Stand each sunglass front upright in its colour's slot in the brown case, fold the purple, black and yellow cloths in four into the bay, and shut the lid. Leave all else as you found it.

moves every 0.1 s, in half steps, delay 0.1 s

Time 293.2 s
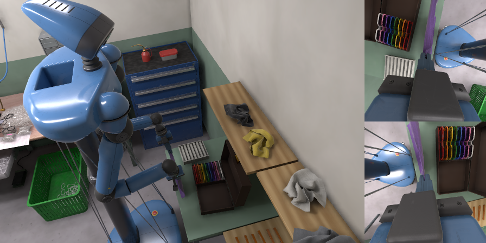C541 R462813488508591541595481524002e384761432 L449814536528588462405519476002e354761545

R464456491500500506500 L466456491496502506500
R460462491500500508500 L462462491496500506500
R460480491500498508500 L462480491496500506500
R464504491500498506500 L464504491496502506500
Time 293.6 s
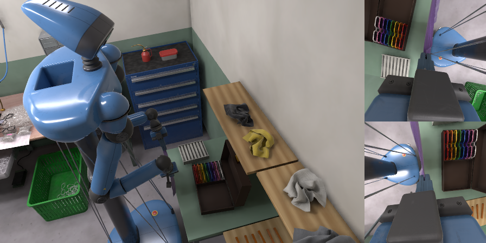C541 R452804485503591541596486524002e378758429 L440805533523588459404514476002e348758544

R472524492500500506500 L474522494496502506500
R484534496500500506500 L486534496496500506500
R494536498500500506500 L494538498
R500532500500500504500 L500534500498500502500
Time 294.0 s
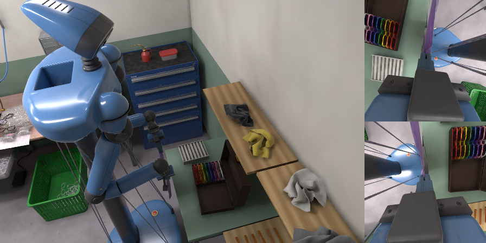C541 R448811484499591541597490524002e375756428 L436811532519588456403510476002e346756542

R506524502500500504500 L506524502498500504500
R514514502 L514514504
R522510504 L518510506
R526508508498500502500 L522510508500500504500
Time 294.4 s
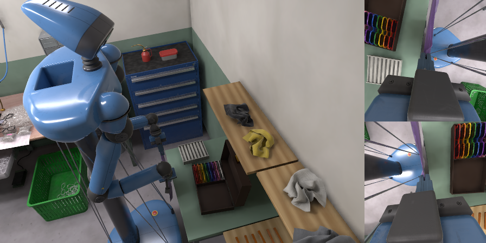C541 R451815485498591541597492524002e378759431 L438816533518588456403508476002e350759543

R528510508498500504500 L526510508
R532512507498500504500 L530510507502500504500
R534512507498500504500 L532512507502500506500
R534514507498500504500 L532514509
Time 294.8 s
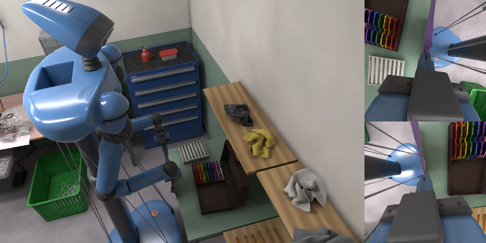C541 R458818487495592540597495524002e386763434 L445818534515589456403504476002e358762545

R536516509498500504500 L534516509500500504500
R538516509498500504500 L536516509500500506500
R540516509498500504500 L536516509
R540516509498500504500 L536518509500500504500
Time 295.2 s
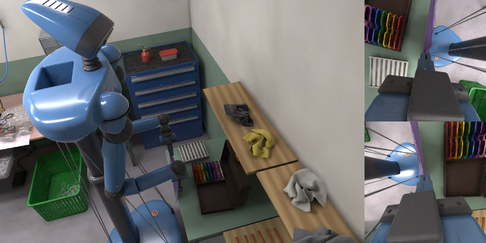C541 R465821489492592539597498524002e393765438 L452821536512589456403501476002e365765546

R540518509496500504500 L538520509500500506500
R540518509496500504500 L538518509
R538518509498500504500 L536518509502500504500
R538518507498500504500 L534518509502500506500
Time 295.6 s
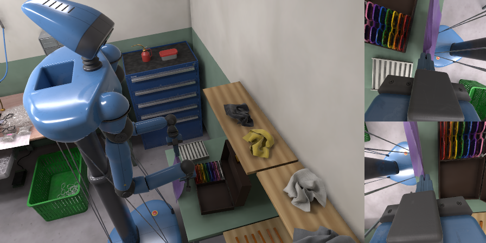C541 R474825491489592537597502524002e404768442 L460826538509589456403498476002e375768548

R536518507498500504500 L534518507
R534518509498500504500 L534518507500500504500
R534518509498500504500 L530518507500500504500
R532516507498500504500 L528518508500500504500
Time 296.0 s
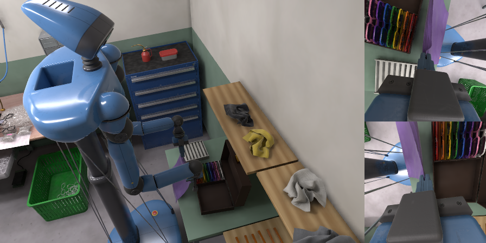C541 R482830493486592536597505525002e414769445 L468830540506590456403494476002e385769550

R530516505 L528516508500500504500
R528514506498500502500 L526514508502500504500
R524512506 L522512506
R520510506498500502500 L520512506500500502500
